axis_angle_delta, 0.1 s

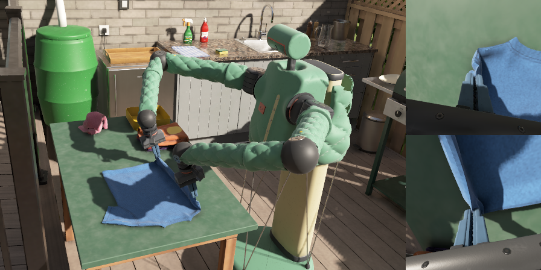R 633 -180 859, -27 0 -96, 96 0 -27, 3. L 605 205 875, -27 0 -96, 96 1 -27, 3. Base. Camera 1232 1521 1856, -40 -81 -44, -91 41 7

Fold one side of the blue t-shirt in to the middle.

right position: 2.3 0.1 -0.5; rotation: -0.06 1.00 0.06 5.0; gripper: 0.0
left position: 3.3 0.1 -0.8; rotation: -0.02 1.00 0.00 5.2; gripper: 0.2
base: 0.0 0.0 0.0
